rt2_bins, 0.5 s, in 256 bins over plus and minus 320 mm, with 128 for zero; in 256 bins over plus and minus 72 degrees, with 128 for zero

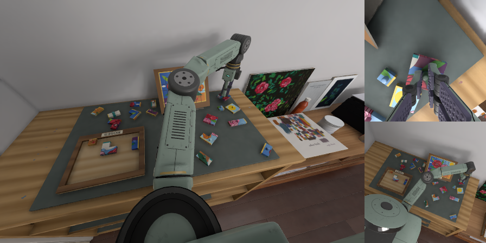R 771 -379 65, 0 0 -100, 69 -72 0, 9. Base. Camera 234 -17 465, 67 -14 -73, -20 -98 0

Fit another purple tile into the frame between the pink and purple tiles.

0 103 165 140 128 128 124 255 128 128 128
